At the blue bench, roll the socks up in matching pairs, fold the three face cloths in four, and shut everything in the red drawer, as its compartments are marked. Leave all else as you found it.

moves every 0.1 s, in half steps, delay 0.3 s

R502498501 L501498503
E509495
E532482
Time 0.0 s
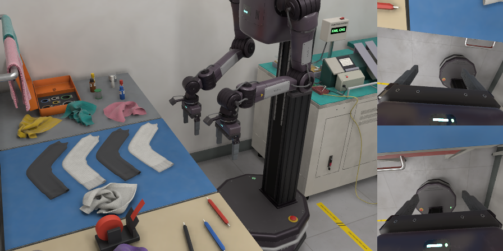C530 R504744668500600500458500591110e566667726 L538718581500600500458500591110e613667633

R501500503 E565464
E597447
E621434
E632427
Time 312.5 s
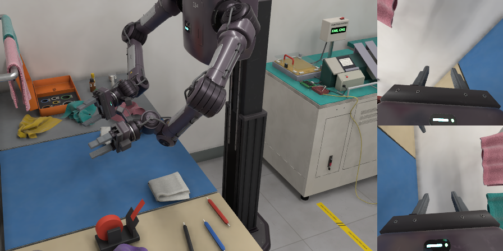C530 R405676573433508426492400496056e443642694 L424678523419509442481590540055e519632515

R469452477486498531500 L474450485468500520500e502532528
R468452478486498531500 L475448488468502520500e495524524
R470452479486498531500 L476448486468502520500e489520524
R474454481486498531500 L476450489468500520500e485520526
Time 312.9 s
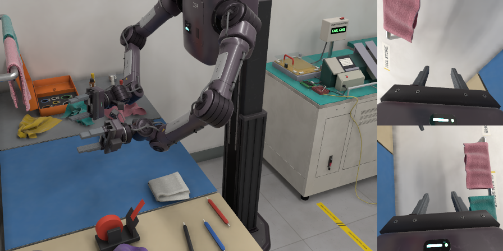C530 R398666568434484426516402507056e442643686 L418668519420482443467593518055e522641521

R475456484486498531500 L478448490468500520500e479520530
R478458485486500531500 L482452491468500520500e478518534
R482460487486500531500 L484456492468500520500e475520539
R484464488486498531500 L485460495468502520500e471522548
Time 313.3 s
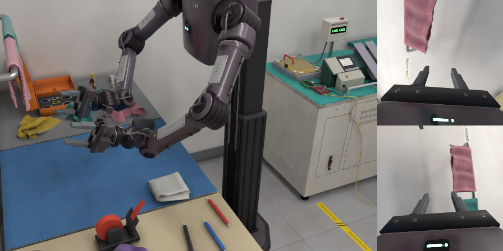C530 R391656563442461428538409518056e442644676 L412657516424457451452588496055e520646527

R487466490486498531500 L488464497468502520500e463522560
R493474492486498529500e548514408 L494472499472500518500e457520568
R498488499494500517500e538512438 L498486504482500509500e468512549
hold
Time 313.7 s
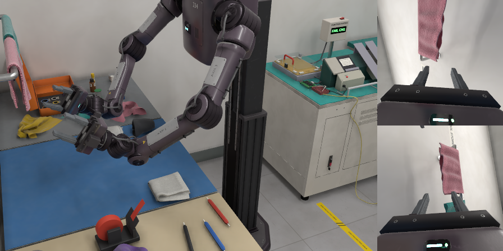C530 R387649560453443432556422526056e445646665 L408649514431437463441577478055e516649533

L505494504
hold
hold
hold
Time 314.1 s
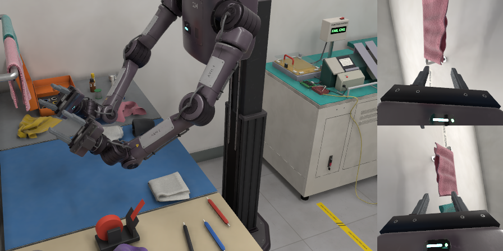C530 R386647559460436434564429530056e451648654 L407647514436429470436571470055e511652542

L499494502
R503494504 L499494502
hold
hold
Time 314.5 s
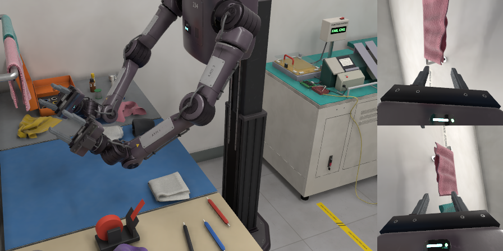C530 R386647559460436434564429529056e451648654 L407647514436430470436571470055e511652542

hold
R491480487 L487478494
R474462470e505486461 L471458486e484494501
R465450461 L461446479e483494503
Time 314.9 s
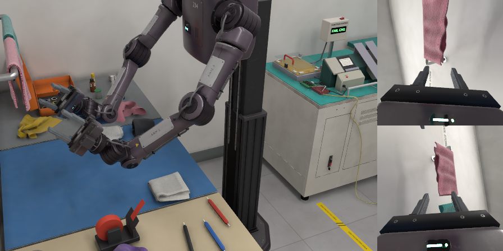C530 R386647559460436434564429529056e451647654 L407647514436430470436571470055e511652542

R463446461 L457444480e477488502
R467448467 L463442485e476484495
R475452477 L472446489500500500500e480480491
R487456490 L486456493
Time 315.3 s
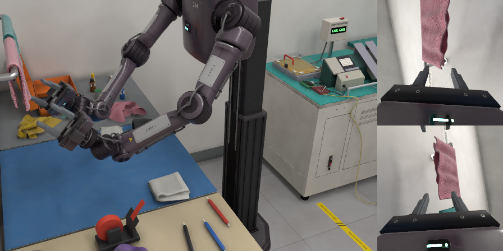C530 R378637551460436435564429530056e450643645 L398636509436429470436571470055e508649541

R496460500500500500497 L496464500
R501468507 L501470503
R504472506500500500491 L500474504500500500492
R506478507 L503480504
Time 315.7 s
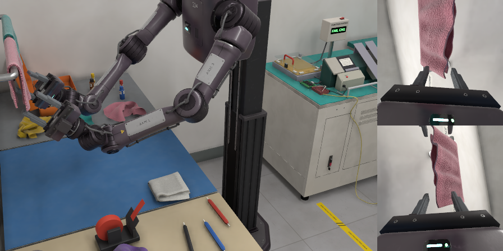C530 R374629546460436434564429530056e447638643 L393627507436429470436571470055e507646537

R508482506499500502493 L506484505500500500485
R510486507 L511488505
R512490508500500500490 L513492506500500500484
R511496510498500499490 L512496508
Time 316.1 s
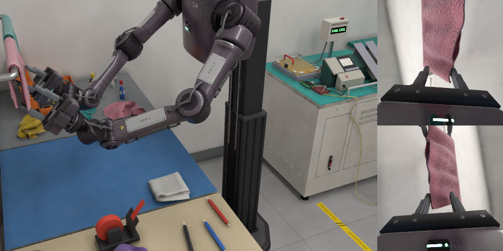C530 R374624547460436434564429530041e444637648 L393623507436429470436571470045e509645534

R511500510500500500490 L510500507497500501490
R510504507500500500490 L508502506
R508504506500500500490 L506504505500500500490
R505504504 L505506504
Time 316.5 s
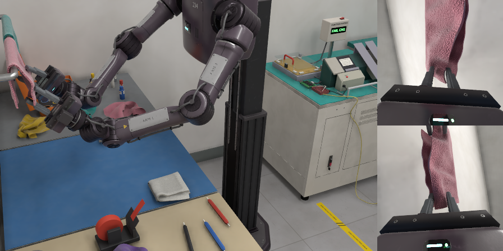C530 R376624548460436435564429530021e442638651 L396623508436429470436571470019e511646533

R501504503500500500490 L502506501500500500495
R499504502 L499504502
R501502503500500500492 L499500502
R503500504500500500494
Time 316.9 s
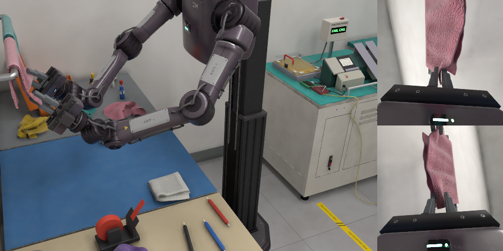C530 R376625548460436435564429530016e443638651 L396624508436429470436571470003e511646534

R502498505500500500494
R502496505500500500494 L503498504500500500490
hold
hold
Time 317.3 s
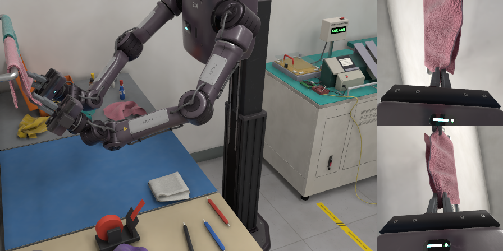C530 R376626548460436434564429530009e444639650 L395625508436429470436571470003e510646534

hold
hold
hold
hold
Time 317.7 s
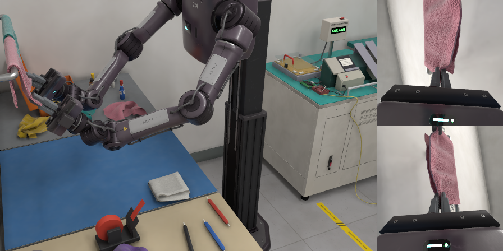C530 R376626548460436434564429530005e444638650 L395625508436429470436571470003e510646534

R505496504500500500490
R504496506
R504496506
L504496506
hold
L503498504
hold
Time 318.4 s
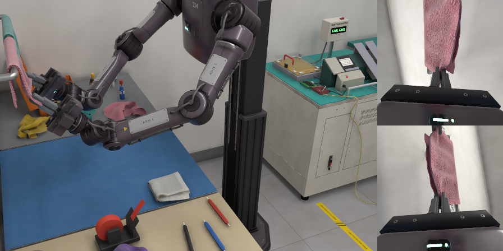C530 R376626548460436434564429530004e443638650 L396625508436429470436571470003e510646534

hold
hold
R515496509502500490500e478490532 L514498507504500491500
R529498518508500479500e459484573 L528502511509500480500
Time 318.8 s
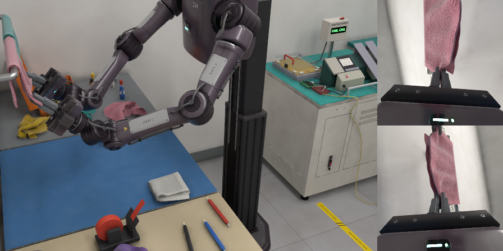C530 R376626548460436434564429530004e444638650 L396625508436429470436571470003e510646534

R541500526512500475500 L540504519512500475500
R549500527512500475500 L546502524512500475500
R553502527512500475500 L550506526510500474500
R554504526513498473500 L551508524513500473500e563474459
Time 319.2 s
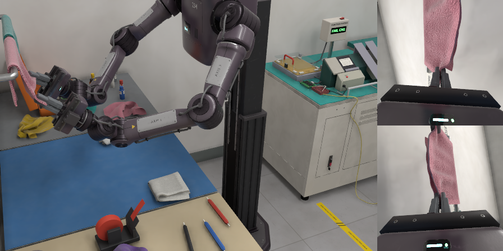C530 R381627551452446431554420525004e437636664 L400626510428440466445580475003e522646526

R553508527514498471500 L551510524514500471500
R553510527514500469500 L552512525514500469500
R557514529515500467500e497490545 L555516528515502467500
R559520530515500467500e499490539 L559520530515500467500
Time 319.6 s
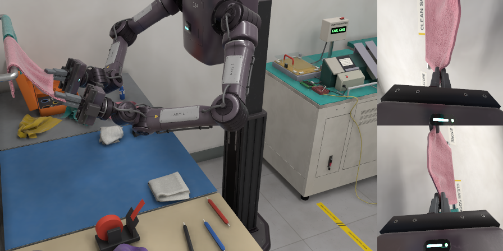C530 R391627556443461427539410518004e435634676 L410627514418457462461590482003e534642518

R555526528515500467500 L557524529515500467500
R551530528515500467500 L552528527515500467500
R543540531514500469500 L544540528514500469500
R537554535514500471500 L536552532514500471500
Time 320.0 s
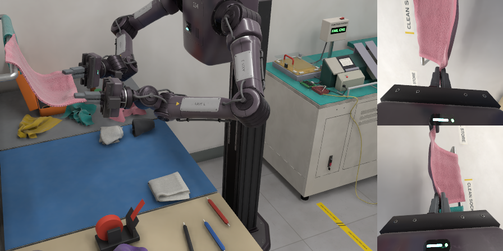C530 R405633562436488424512401505004e435632689 L424633521410487458488599494003e550633511

R529564538512500470500 L527564537514500471500
R520570542512500470500e509492542 L521568541513500473500
R510566544511498476500 L510566544511500476500
R500558547509498480500 L500560547509500480500
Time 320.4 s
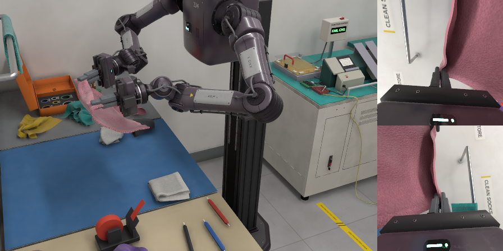C530 R414644570436511424489401495004e437633697 L433644527410512458511599505003e556630510

R493556552509500482500 L494556550509500482500
R491554556508500484500 L491554556508500484500e460544528
R489552557508500484500 L489552557508500484500e456542532
R488546554509500482500 L488546554508500484500
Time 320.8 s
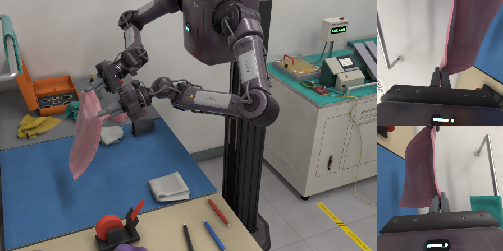C530 R414658580439527425473404488004e440630708 L433658537413529460526596512003e552638514

R491540547509500482500 L490538549509500482500
R494534537508500484500 L493532539508500484500
R497518521505500489500 L499518522505500489500
hold
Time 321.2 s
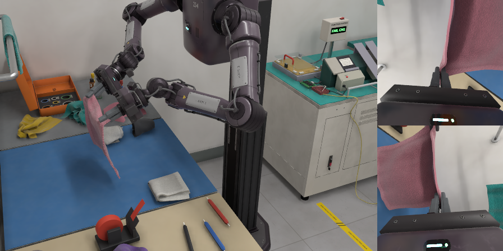C530 R411669591443538427461409482004e443624718 L430669549418542462538591518003e544647522

hold
L503498499
hold
hold
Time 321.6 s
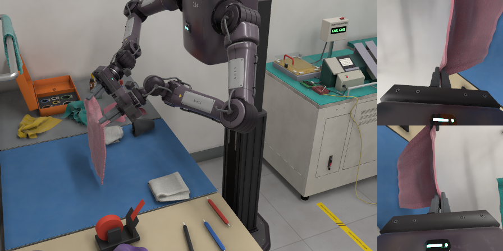C530 R410671594445543428457412481004e444623720 L430671551420547463543588520003e542648523

R503500499
R502502496 L503500499
hold
R504500497
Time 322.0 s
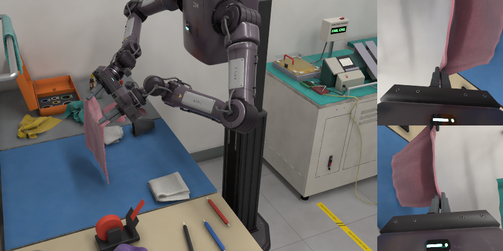C530 R410671594445542428457412481004e444623720 L430671551420547463543588520003e542648523

hold
hold
hold
hold
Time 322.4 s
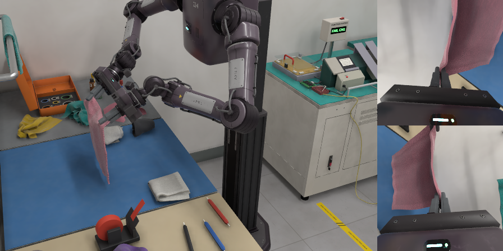C530 R410672593445542428457412481004e443623719 L430671551420547463543588520003e542648523

hold
hold
hold
E500507
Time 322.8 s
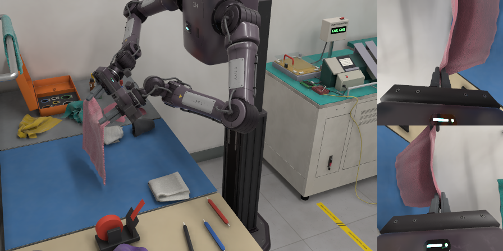C530 R410672593445542428457412481004e443623719 L430671551420547463543588520003e542648523

E500529
E500556
R504498502 E500573
E500569
